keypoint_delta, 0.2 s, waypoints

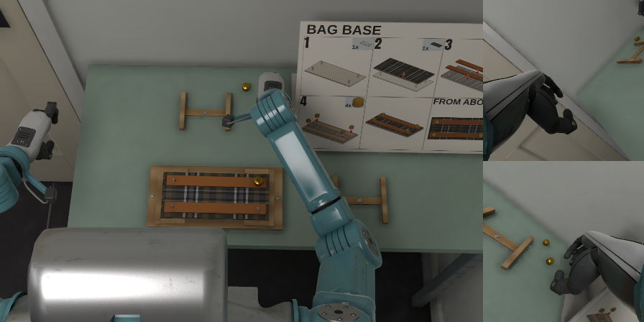R 47 1265 663, -1 100 6, 11 -6 99, 18, tips 17 24 107, 17 70 108, 7 43 74. L -382 1192 567, 8 91 41, -18 42 -89, 19, tips 17 -23 106, 17 -70 108, 6 -43 74. Base. Camera 1310, -1 92 39, 100 1 0

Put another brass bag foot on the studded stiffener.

R501510521500499491500501491t500500500i500500500m500500500 L500500500499501496501498504t500500500i500500499m500500500 B500500500
